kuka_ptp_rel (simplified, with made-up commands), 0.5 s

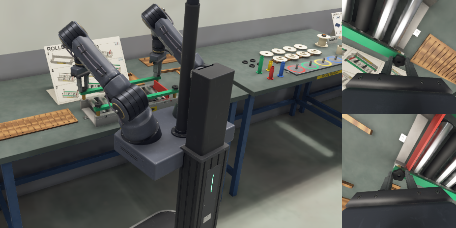R joints -33 59 -75 95 45 59 111, 488 -308 117, 0 0 -100, -37 93 0, 33. L joints 0 52 21 77 -40 65 -130, 561 109 118, 0 0 -100, -25 97 0, 33. Torso joints 580. Base. Camera -982 1002 981, 62 -61 -49, -67 -74 6

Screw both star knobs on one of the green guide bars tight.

R: PTP_REL {A1 -0.40, A2 1.55, A3 -1.84, A4 0.07, A5 2.17, A6 1.23, A7 5.25}
R: GRIP(42.7)
L: PTP_REL {A1 0.60, A2 0.23, A3 1.05, A4 0.05, A5 -0.93, A6 0.28, A7 -6.12}
L: GRIP(42.7)
